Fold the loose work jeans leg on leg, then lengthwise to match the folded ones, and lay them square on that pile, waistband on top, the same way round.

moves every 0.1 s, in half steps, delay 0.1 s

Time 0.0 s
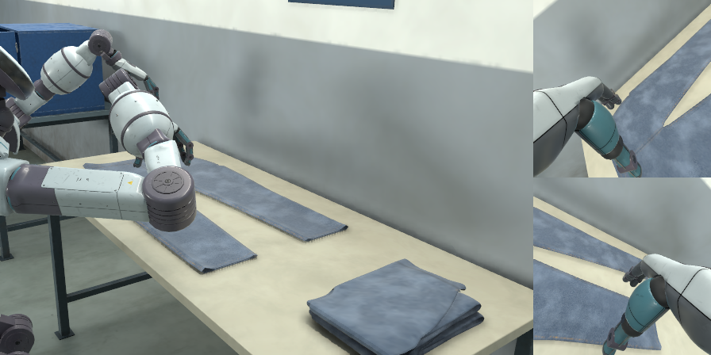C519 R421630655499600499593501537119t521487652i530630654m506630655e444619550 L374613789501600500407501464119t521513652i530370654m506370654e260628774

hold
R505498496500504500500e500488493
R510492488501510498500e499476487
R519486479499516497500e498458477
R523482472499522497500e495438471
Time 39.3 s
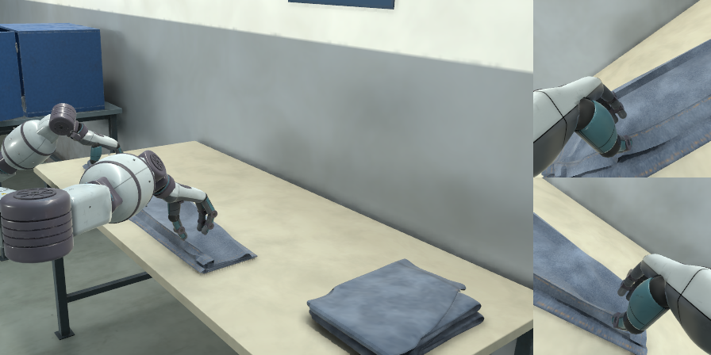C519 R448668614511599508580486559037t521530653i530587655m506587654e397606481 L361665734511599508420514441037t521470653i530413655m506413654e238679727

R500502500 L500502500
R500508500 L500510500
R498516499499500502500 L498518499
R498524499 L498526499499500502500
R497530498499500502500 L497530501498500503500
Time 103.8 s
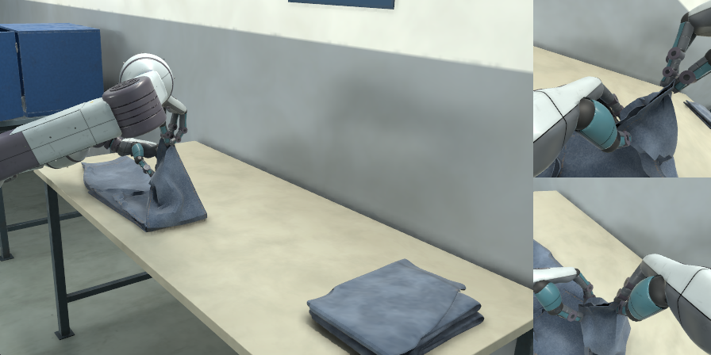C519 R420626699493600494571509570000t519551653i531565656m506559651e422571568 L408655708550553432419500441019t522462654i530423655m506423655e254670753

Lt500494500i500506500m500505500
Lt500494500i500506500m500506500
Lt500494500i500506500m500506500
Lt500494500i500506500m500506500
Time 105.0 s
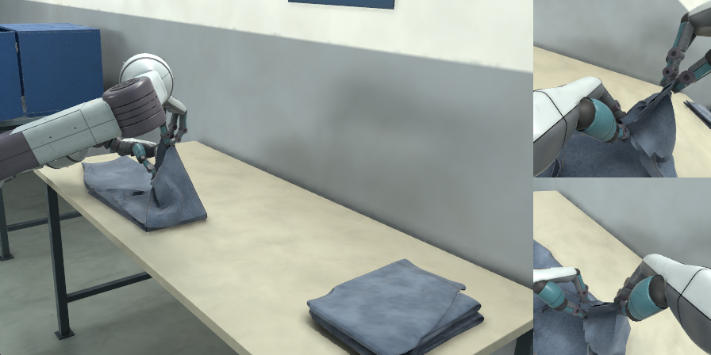C519 R420626699493600494571509570000t519551653i531565656m506559651e422571568 L408654708550553431419500441000t520452655i531435656m506438654e254670752

Li497526488
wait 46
R498500503 L495500497499500502500
R497504508497502501500 L490500493497500505500
R495508511495502504500 L485500490493500510500
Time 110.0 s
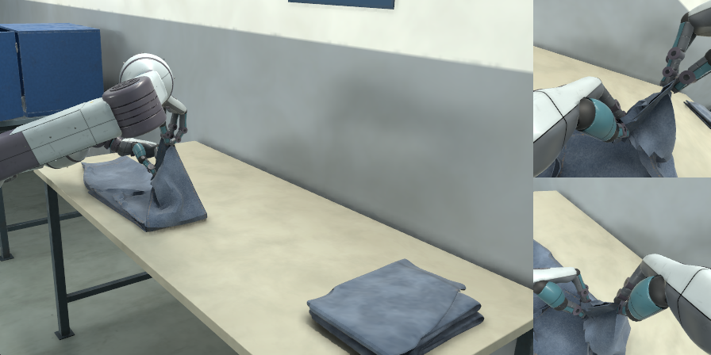C519 R420626699493600494571509570000t519551653i531564656m506559651e422571568 L407655708550553431419499441000t520451655i531434656m506438654e253670753

R493510514495502504500 L482500491491500511500
R493514517496504507500 L478502490488500514500
R492518519496504507500 L474504488489500517500
R491520521494504506500 L474504488489500517500
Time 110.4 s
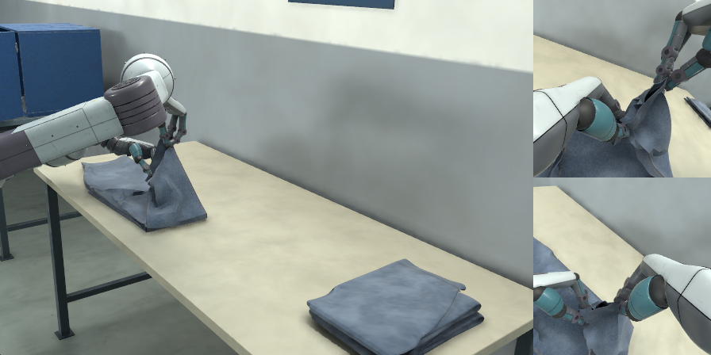C519 R418628702490599491572514568000t519551653i531564656m506559651e422572573 L403655705546552428420489441000t520451655i531434656m506438654e252669753

R490520522494504506500 L474504488489500517500
R490522522493504507500 L475504491489500517500
R493524522493504507500 L475504491487500516500
R493526522494502506500 L477506492486502517500
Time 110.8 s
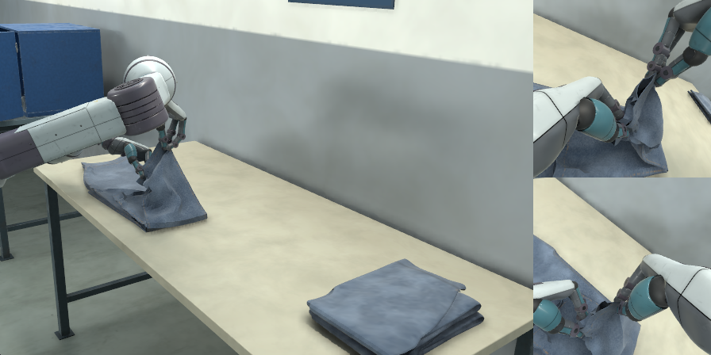C519 R416633706485598487573520565000t519551653i531564656m506559651e422573580 L398656703540551424422475442000t520451654i531434656m506438654e251667754

R493526522494502506500e495506533 L477506495488502518500
R490528522494504508500e494504534 L477506495489500517500
R490530522494504508500e496512536 L477508495490500515500
R490532522493504510500e497520537 L476510496490500515500
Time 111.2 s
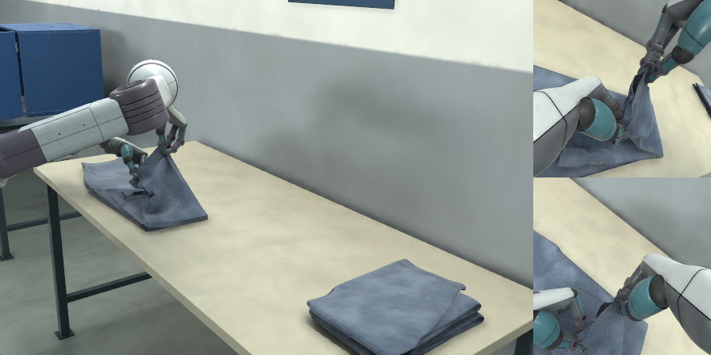C519 R414638710479596483574527562000t519551653i531565656m506559651e421575587 L393657701534549419426461445000t520451654i531434656m506438654e249665755

R492536523492504509500e495518540 L478512497489502517500
R493536524492504509500 L478514500487502516500
R492540523492504509500 L477516502488500514500
R492542523494504508500 L476518501490500515500
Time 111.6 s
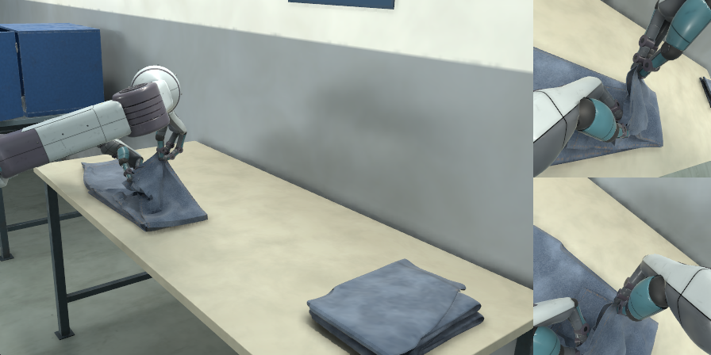C519 R412646715472593478573536558000t519551653i531564656m506559651e420579595 L388659700529545415431449449000t520451654i531434656m506437654e247664756

R491540525494504508500 L476516501490502515500
R492538523494504508500 L478516500490502515500
R496534521496504507500 L481516500492502512500
R501526517497502505500e493512524 L485514497493502510500
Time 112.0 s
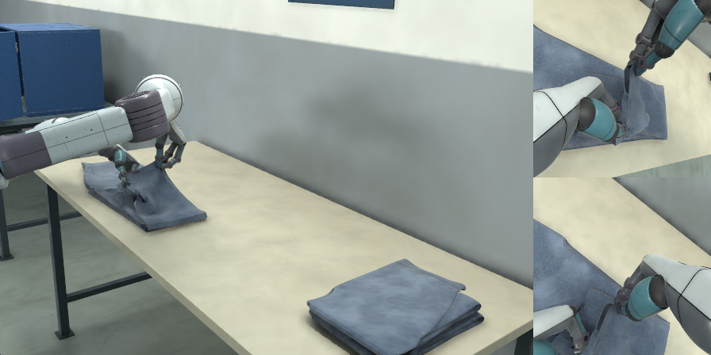C519 R409654719465590474572544554000t518551653i531564656m506559651e419585603 L383662701525541412437438453000t520450654i531434656m506437654e245663756

R501518513498502503500 L488510497496502507500e493494503
R503508509 L491506496498502503500
hold
hold
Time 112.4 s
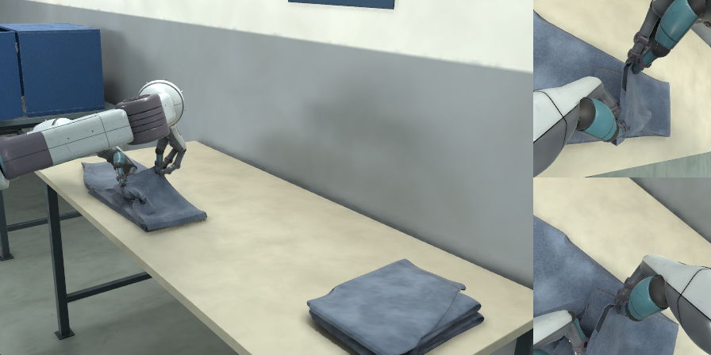C519 R408659721462588472571547552000t518551653i531564655m506559651e418587607 L381664702523539411440433456000t520450654i531434656m506437654e243662756

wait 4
L498500492
hold
hold
L497502493
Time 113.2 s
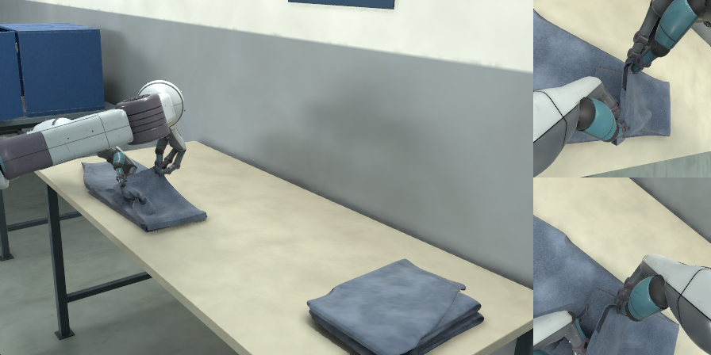C519 R408659721462588472571547552000t518550653i531564655m506559651e418587607 L381664702522539411440433456000t520450654i531434656m506437654e243662756

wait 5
R503504507500500500500 L496506495
R500514507499500502500 L494510498
R498524511498502503500 L493516503
R500528512497502505500 L493518503
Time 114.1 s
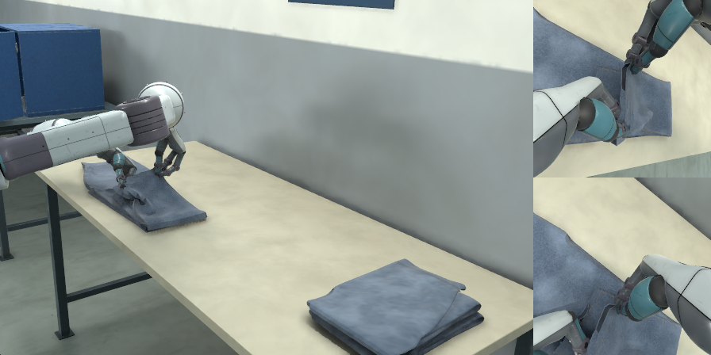C519 R407662722461587471570549552000t518551653i531564655m506559651e418589608 L380665703522539411440433456000t520450654i531434656m506437654e243663756

R497530512497500505500 L493520503
R497530512497500505500 L492520504
R497530512497500505500 L492518504
R496530509498500503500 L494518506
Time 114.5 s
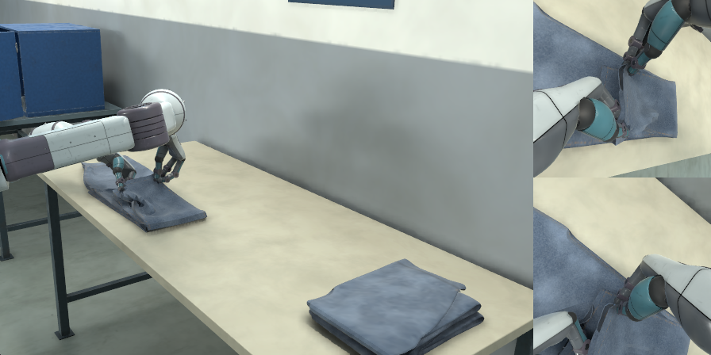C519 R406668724457585468568553550000t518551653i531564655m506559651e418593611 L379669705522539411440433456000t520450654i531434656m506437654e241664755

R496528509498502503500 L494516506
R499520509498502503500e495510516 L495514504
R499512504e496502509
hold
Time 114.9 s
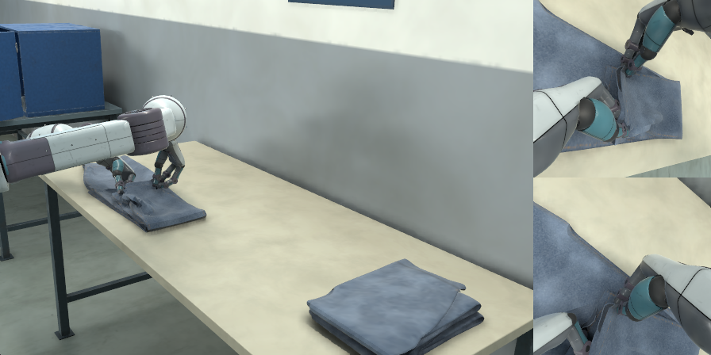C519 R405674725455583467567556549000t518551653i531564655m506559651e417597615 L378672706522539411440433456000t520450654i531434656m506437654e239664755

hold
hold
hold
hold
hold
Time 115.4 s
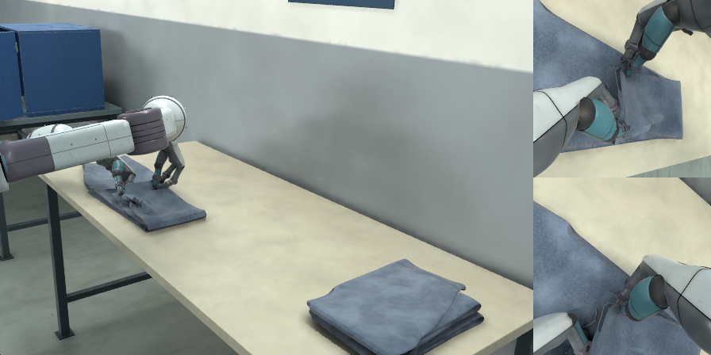C519 R404674725455583467567556549000t518551653i531564655m506559651e417597615 L378672706522539411440433456000t520450654i531434656m506437654e238664755

hold
R503498502t506529487i498478490m501498499 Lt505468486i498523490m501508495
R505498503t504509495i499497497m500510501 L497498498t503489494i499505497m500495498
R505496503t503485500i500516499m499521503 L496496499t502514499i500486499m500480500
R507492504t504480501i500522500m500526504 L493496503t502522500i502480499m500484500
R507490504t504475501i500521499m500522502 L494494506t500526500i501479498m500481501
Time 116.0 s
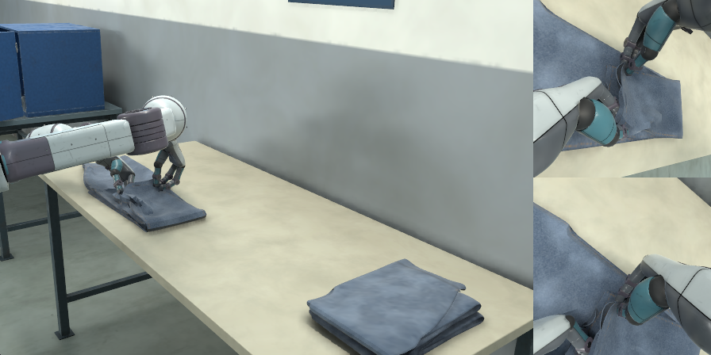C519 R405673726455583467567556549007t520545652i530572654m506574653e416597615 L378672706522539411440433456008t522455653i530426655m506425653e238664755

R505490503t501486500i500512500m500510500 L494494508t500513500i500489499m500483501
R505492503t500495500i500504500 L493494510t500504500i500498500m500484501
R507490504 L494494513t500499500
R508484506502500497500i500499500 L491492518503500499500m499492500
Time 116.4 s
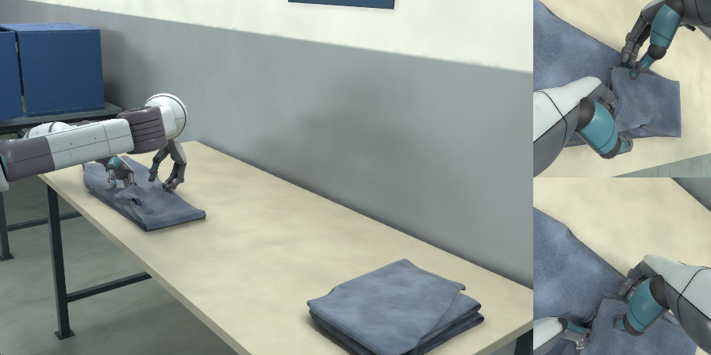C519 R406671726455583467567556549042t522527653i530589655m506589654e416597616 L376670707522539411440433456043t521473653i530411655m507409654e237663755

R511478505504500493500 L487488523506502499500m499495500
R516470501506500492500 L483484529507504497500m499498501
R518464498506500492500 L480480534507504497500m499501501
R519460493506500492500e504470483 L478478541507502497500m500505500
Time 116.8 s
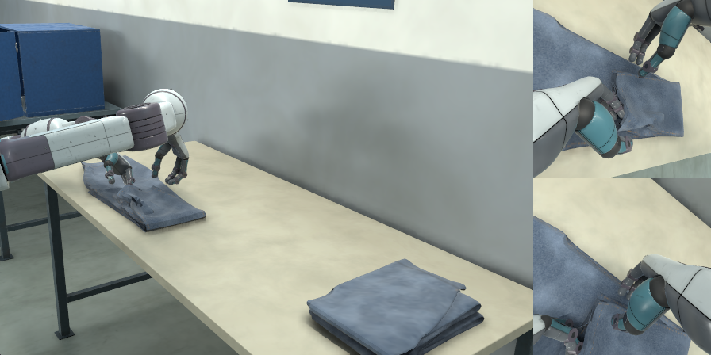C519 R409666727459586470569551551041t522527653i530588655m506589654e416594615 L373668712521542412438436455044t521472653i530412655m506404655e234661756

R517458489506500492500e505470474 L477474542508504496500m500506500
R519454479508504488500e509464461 L476472547512510493500m500505500
R521454468510510485500e512460448 L477468549515516491500m500503500
R527450455511512483500e515458433 L477462557519518489500
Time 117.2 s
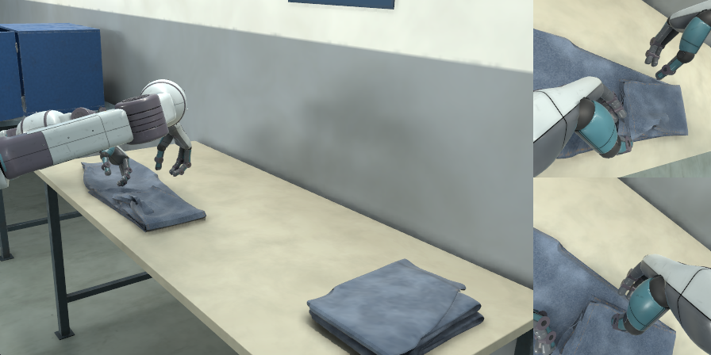C519 R413658724465590475574543552041t522527653i530588655m506589654e417588609 L368663722518548414433442454041t521472653i530412655m505411655e229656757

R532448444511512483500e516460424 L479458565520518487500
R538444434511514483500e515456416 L478454569519520489500
R538446434510512485500e511458418 L478454569517518489500
R526464457507508490500e506476447 L487470544512512493500
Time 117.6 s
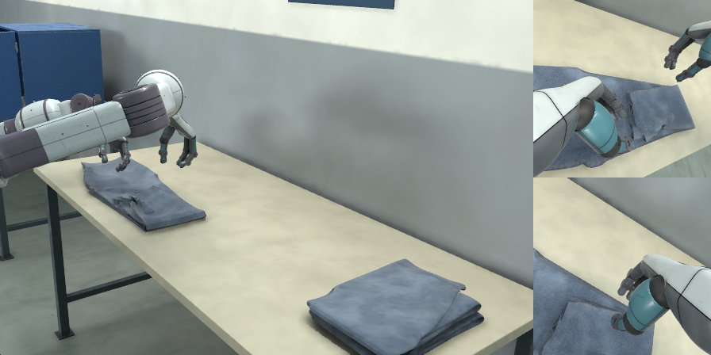C519 R421647713475596486583529547041t522527653i530588655m506589654e420579594 L363654736512558420423454456040t521472653i530412655m505411655e227651759

R510488485 L496490517
R502502501
hold
L500500500
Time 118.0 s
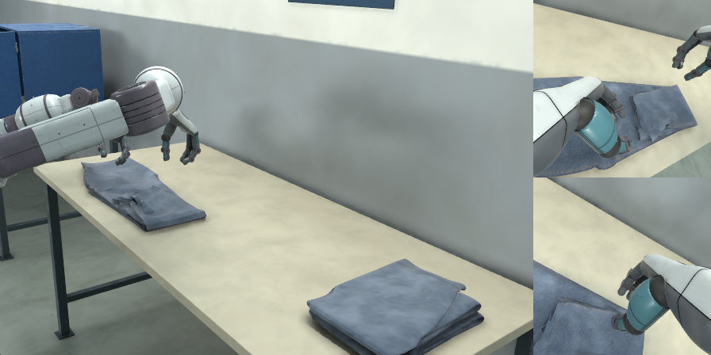C519 R423644709477597488585526546041t522527653i530588655m505589654e421576587 L362652740510561421420458457040t521472653i530412655m505411655e227649759

hold
R499498497 L499498497
hold
R500500500
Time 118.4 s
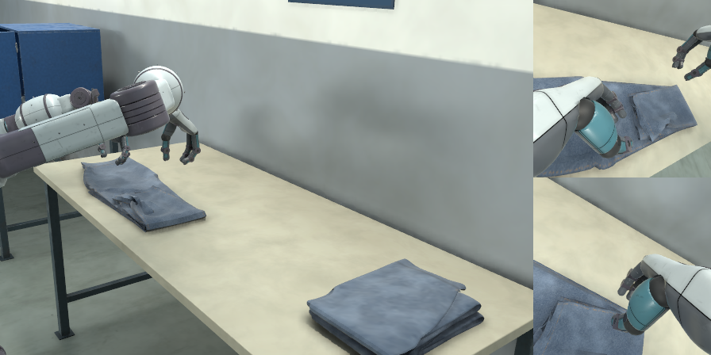C519 R423644709477597488585526546041t522527653i530588655m505589654e421576587 L362652739510561421420458457040t521472653i530412655m505411655e228649759

hold
L500498500
hold
B501502500
B505506500
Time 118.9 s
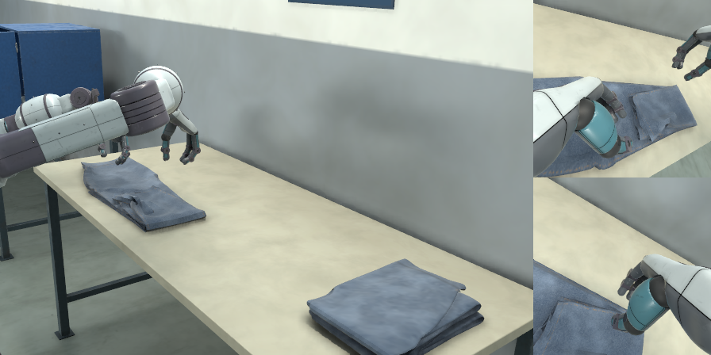C519 R423644709477597488585526546041t522527653i530588655m505589654e421576587 L362651739510561421420458457040t521472653i530412655m505411655e228649759

B510513500
R499502504 B515520500
B520526500
B524530500
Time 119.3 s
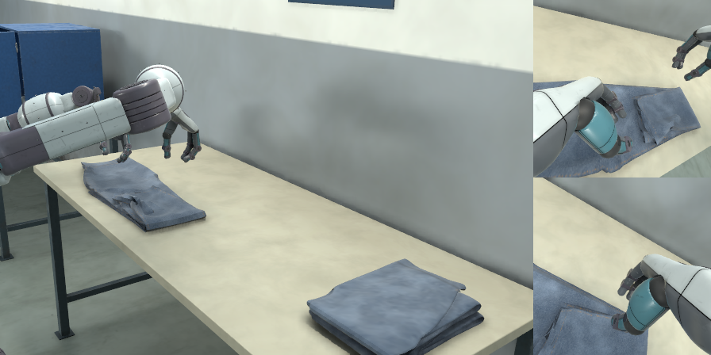C519 R423643716477597488585526546041t522527653i530588655m505589654e421576593 L362651747510561421420458457040t521472653i530412655m505411655e228649765

B526534501
B527535501
B527535500
B526534500
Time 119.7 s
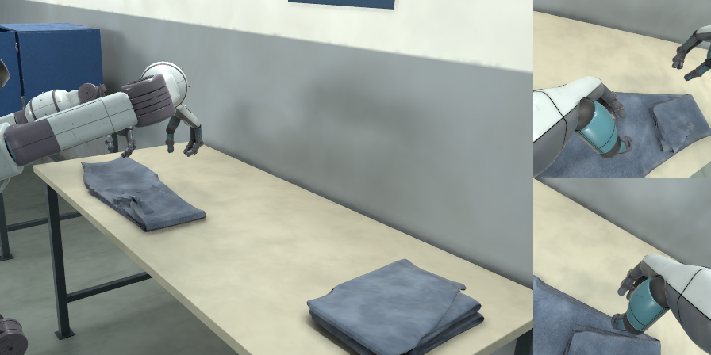C519 R423644735477597488585526546041t522527653i530588655m505589654e422576610 L362651765510561421420458457040t521472653i530412655m505411655e228649782

B524532500
B520527500
B516521500
B512515500
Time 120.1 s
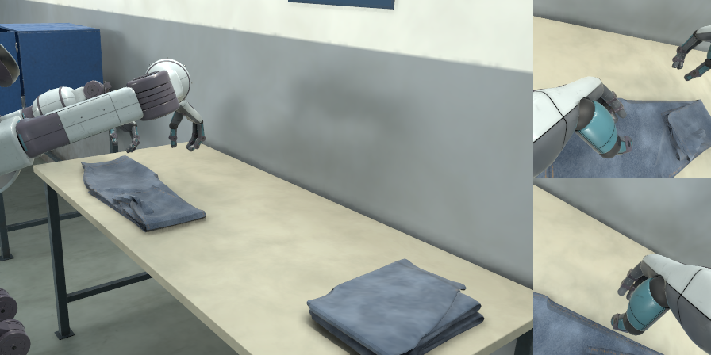C519 R423644751477597488585526546041t522527653i530588655m505589654e422576627 L362652781510561421420458457040t521472653i530412655m505411655e228649799

B507508500
hold
hold
hold
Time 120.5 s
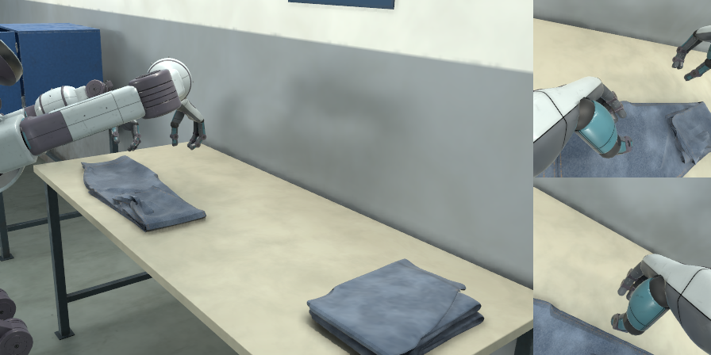C519 R424644754477597488585526546041t522527653i530588655m505589654e422576632 L363652785510561421420458457040t521472653i530412655m505411655e228649804

hold
hold
hold
hold
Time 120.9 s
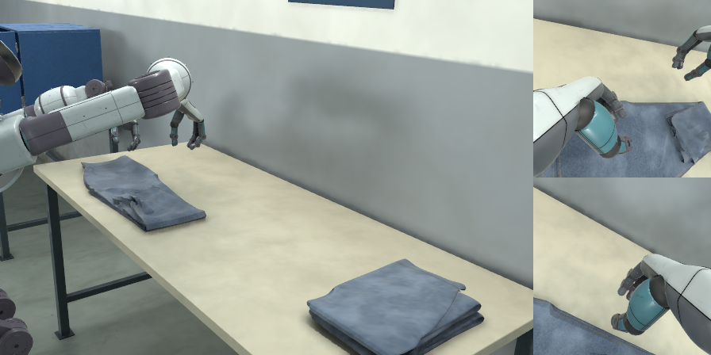C519 R423644754477597488585526546041t522527653i530588655m505589654e422576632 L362651785510561421420458457040t521472653i530412655m505411655e228649804

hold
R493500507500496500500t500499500i500502500m500502500 L493500503504504498500t500502500i500498500m500498500
R486500517500490500500t500497500i500504500m500503500 L486500507507510497500t500504500i500496500m500497500
R478500526500484500500i500503500 L479498510508516496500
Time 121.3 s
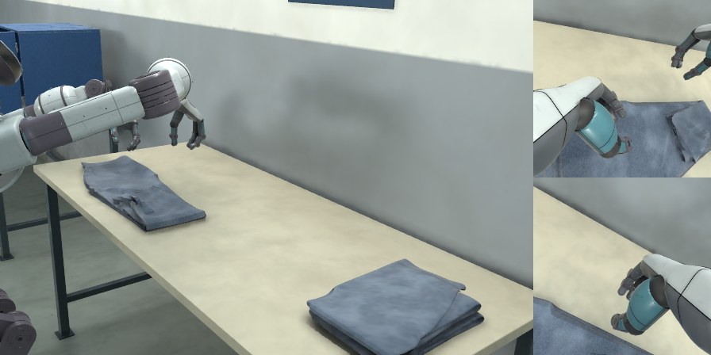C519 R423644755477597487584526547042t522527653i530589655m505590654e422576632 L362651785509562422419459458042t521473653i530411655m505410655e228649804

R475500531500480500500 L475498512509520494500
R469502537500478500500 L470500513513524492500
R464502541500474500500e490502537 L464500515515526491500
R458504546500470500500e489504538 L460498517518528490500
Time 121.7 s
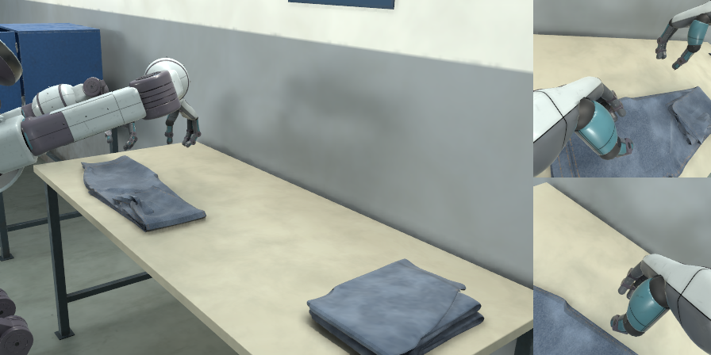C519 R417644762479597484576526559046t522525653i530591655m505591654e421578638 L356651788501568427412467467048t521476653i530408655m505408655e226648804

R455502550500468500500e487506544 L458498520519532489500
R453506550500468500500 L459498519519534489500
R454504551503468499500 L463498516518534490500
R454508549502468501500 L464498515520532492500
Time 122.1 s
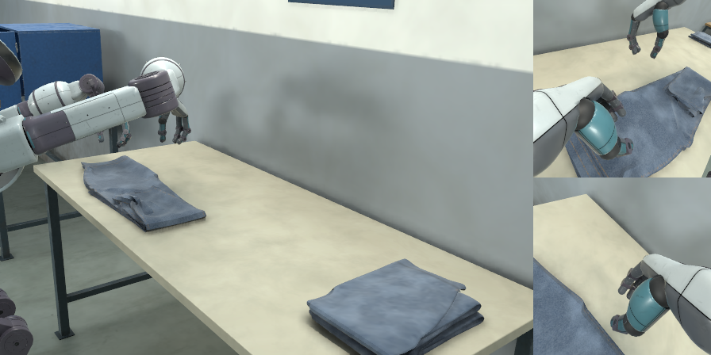C519 R408644772484596479561526575047t522525653i530591655m505591654e418579647 L347651792492578438404478485048t521476653i530408655m505408655e222646804

R454506549500468500500e484512547 L464500515519532489500
R453506550500468500500e481510547 L465500513519534489500
R450506551500468500500e481516547 L466500511518534490500
R451508549500468500500e480518549 L469500511518534490500
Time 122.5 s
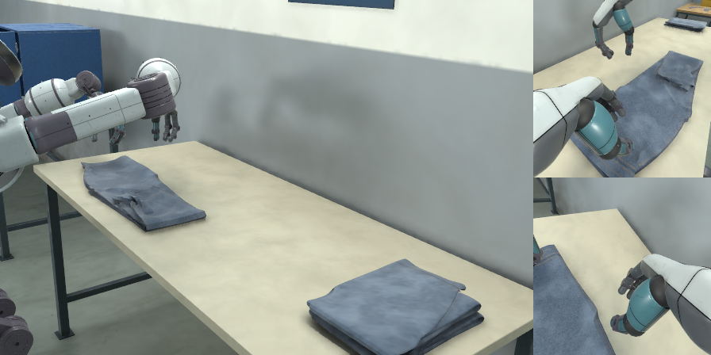C519 R398646782489596476541526587047t522525653i530591655m505591654e415582657 L339652795485587453401486505048t521476653i530408655m505408655e219645803

R452508547502468501500e480518544 L472502510519532489500
R452508547502468501500e478520548 L473502508518530488500
R450510546500468500500e475520548 L471502507513528487500
R449510548500468500500 L473502508508526484500
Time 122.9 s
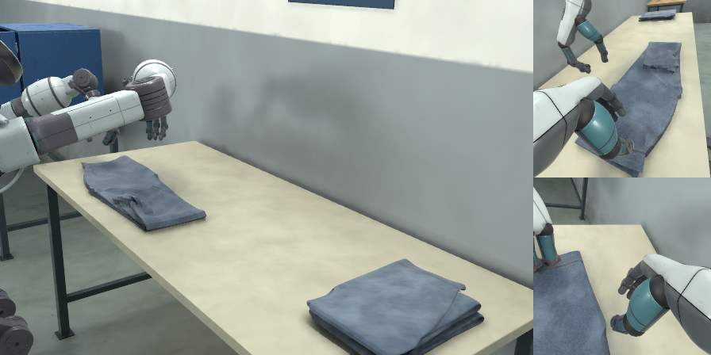C519 R388647792494596474519526594047t522525653i530591655m505591654e411586667 L333652798484594468404493526048t521476653i530408655m505408655e216644803

R449512548500468500500 L475508510504524483500
R449518548500468500500 L475512510502524482500
R450516546500470500500 L476512511502524482500
R449520545500470500500e463520550 L477514509502524482500
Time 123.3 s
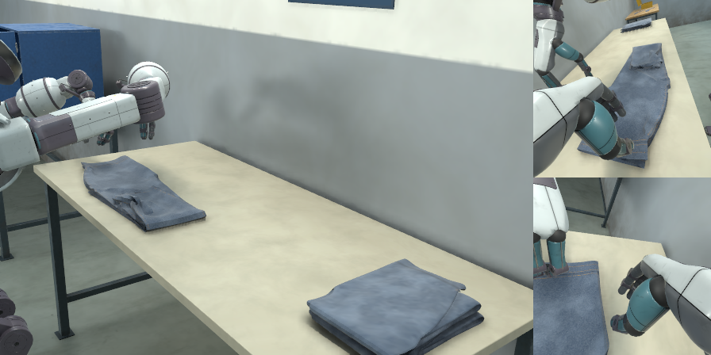C519 R378650802501596473497527596047t522525653i530591655m505591654e404591679 L328654800492596474410504543048t521476653i530408655m505408655e210643801

R447520544501468498500 L476516508502522482500
R447520544501468498500 L476516508503522481500
R447522544500468500500 L478518507503524481500
R448526542500470500500 L481520507502524482500
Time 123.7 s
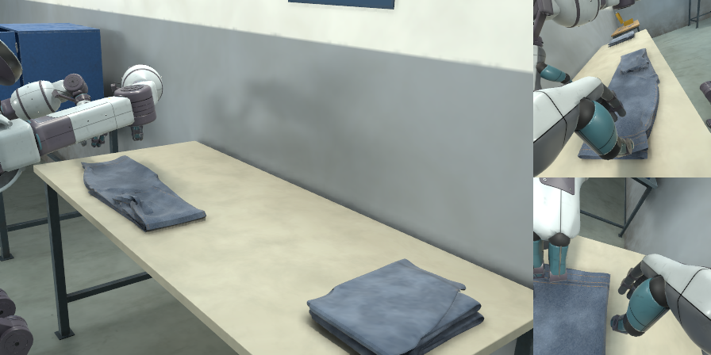C519 R367654811507596474475527593047t522525653i530591655m505591654e396596689 L323657802501597477419515557048t521476653i530408655m505408655e205643799

R448526542500470500500e448524550 L484522506502522482500
R450526539500472500500e445520547 L484522506501522484500e487506494
R452524536500472500500 L485520505503520485500
R459520530500476500500 L489518502502518487500
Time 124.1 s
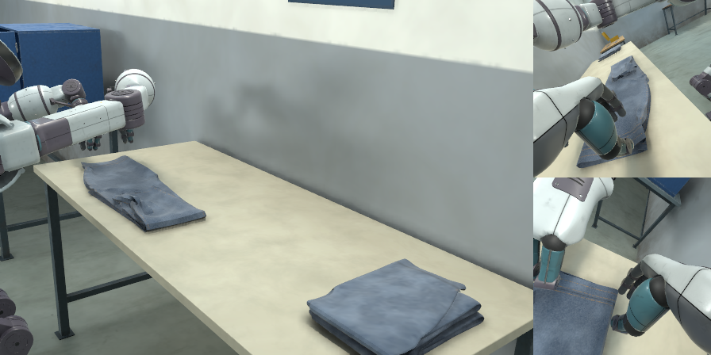C519 R357660820512596476456527586047t522525653i530591655m505591654e385602700 L320662803510597478432523570048t521476653i530408655m505408655e201645797

R466520526500480500500 L492516502502514489500
R473516523501484498500 L494514501501512491500
R477512516501488498500 L496508502500510493500
R487506508 L497506501501506496500
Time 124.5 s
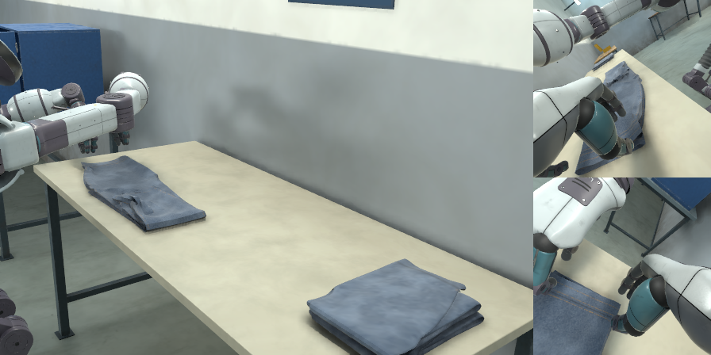C519 R350663826516596478444527578047t522525653i530591655m505591654e375606707 L319665804516596478442527577048t521476653i530408655m505408655e200647796

R496502502500498500500
hold
hold
hold
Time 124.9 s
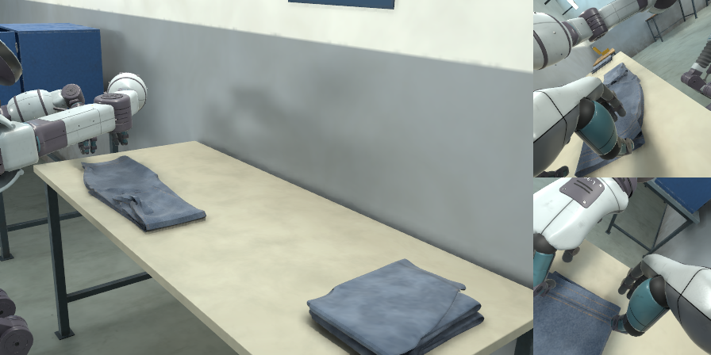C519 R349664826516596478443527577047t522525653i530591655m505591654e373607709 L319665804517596478443528578048t521476653i530408655m505408655e200647796

hold
R502502501
R501502503 L501502503
hold
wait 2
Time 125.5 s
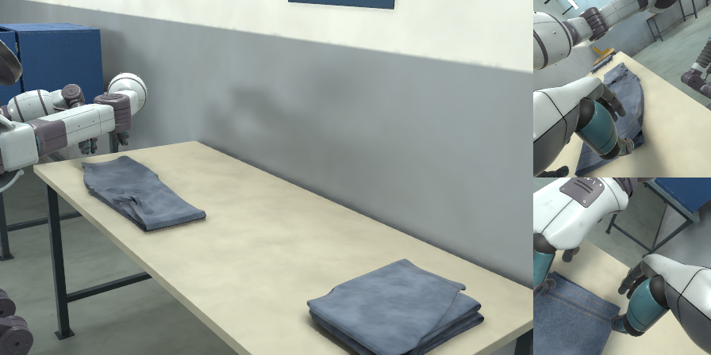C519 R349664826516596478443527577047t522525653i530591655m505591654e373607709 L319666804517596478443528578048t521476653i530408655m505408655e200648796

R502506497502500501500 L502506497502500501500
R504514493505500503500 L504512493505500503500
R507524490508500506500 L508520491507500504500
R508528488509500508500e542518473 L509522489508500506500
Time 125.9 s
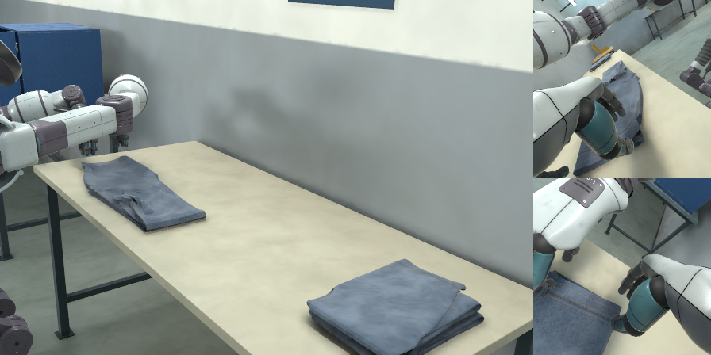C519 R349666826515597480443525578047t522525653i530591655m505591654e375608708 L319667804515597480443525578048t521476653i530408655m505408655e201648796

R507530490509500508500 L508526491508500506500
R503530492509500508500 L507526493508500506500
R501530496508500506500 L503528495506500506500
R502530497507500504500 L502528497504500505500
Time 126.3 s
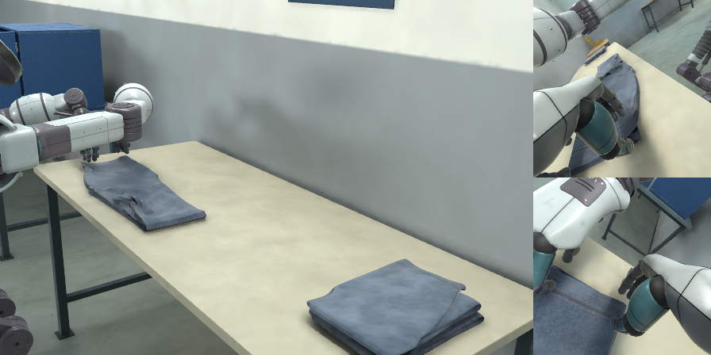C519 R350672824510599487442517579047t522525653i530591655m505591654e383613703 L321673802511598485442518579048t521476653i530408655m505408655e202649796

R502532497 L501528498503500502500
R499532497502500504500 L501528498503500502500
R500526500 L501522498503500502500
R500522500502500501500 L501518498
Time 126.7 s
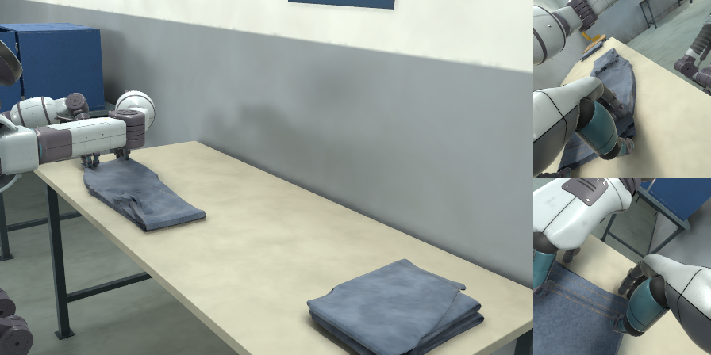C519 R350679824508599489441513580047t522525653i530591655m505591654e386618700 L321679802509599488442515580048t521476653i530408655m505408655e202650796

R500512500502500501500 L501514498
L500514500500500500500
Lt500500501
hold
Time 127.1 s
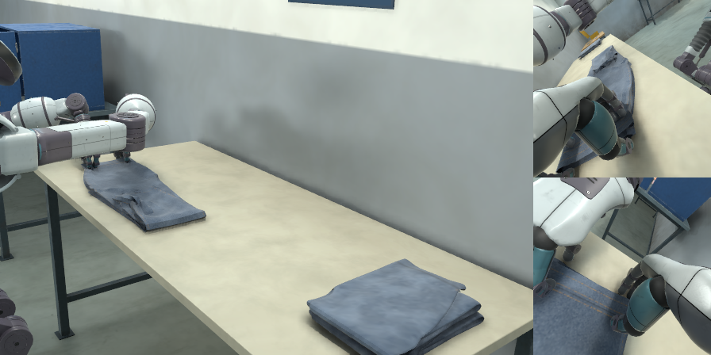C519 R350681824507599490441512580047t522525653i530591655m505591654e386620700 L321679802508599490441513580047t521475653i530408655m505408655e202650796

Lt500501501
hold
Lm501500500
hold
Lt500502501
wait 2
R504506501497500498500t500505500i500496500m500497500 L502512497493500496500t500497500i500504500m500504500
R507508497493500496500t500506500i500495500m500495500 L504508493490500493500t500495500i500506500m499505500e493504496
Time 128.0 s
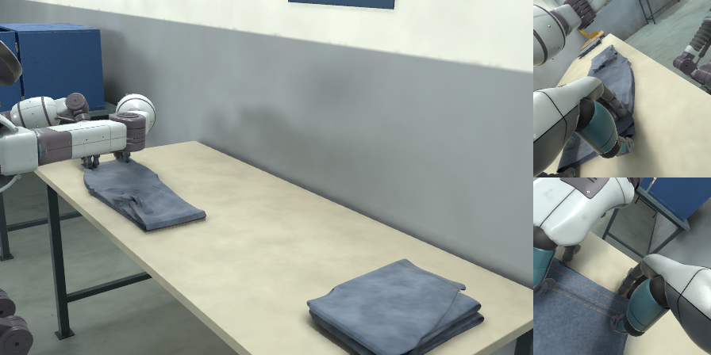C519 R350681823507599490441512580047t522525653i530591655m505591654e386620700 L321679802508599490441512580047t521475654i530408655m506408655e202650796

R505506496490500493500t500506500i500495500 L506510492488500492500t500493500m499505500e493504496
R506506494491500492500t499505500i500495500m500495500 L507510493488500492500i500506500m500505500
R506506494491500492500t499504500i500495500m500495500 L507512493488500492500t500494500i500506500m500505500
R507506493490500493500t500504500i500495500m500495500 L507512493488500492500t500494500i500506500m500505500
